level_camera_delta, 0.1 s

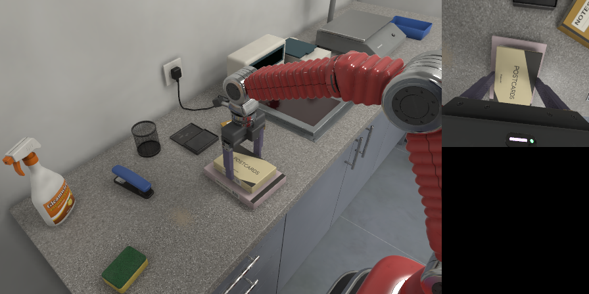R 33 709 718, 0 100 0, 72 0 70, 110. Camera 1677, -3 66 75, 100 5 0

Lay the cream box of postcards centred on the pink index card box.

R500502500500500500518
